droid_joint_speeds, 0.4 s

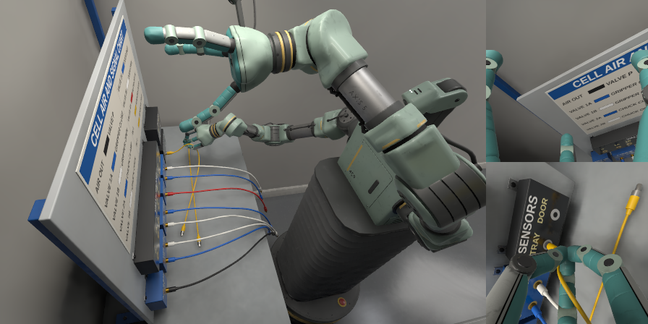R joints 38 35 -15 101 42 -100 -113, 659 -416 964, 75 -30 -59, -54 23 -81, 0, tips 0 -5 147, 5 4 147, -5 4 147. L joints 139 11 -95 67 -139 82 -51, 655 40 1536, 98 0 -17, 0 -100 0, 142, tips 0 82 147, 71 -41 147, -71 -41 147. Torso joints 361. Base. Camera 639 403 1732, -19 -65 -74, -98 20 8

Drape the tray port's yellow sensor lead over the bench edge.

[0.15, 0.21, 0.27, 0.47, 0.87, -0.81, 0.27, 0.58, 0.000, 0.016, -0.023, -0.015, -0.008, -0.036, 0.016, -0.008, -0.038, 0.00, 0.01, 0.00, 0.01, 0.00, 0.00, 0.01, 0.00, 0.000, 0.000, 0.000, 0.000, 0.000, 0.000, 0.000, 0.000, 0.000, 0.002, 0.000, 0.000, 0.000]
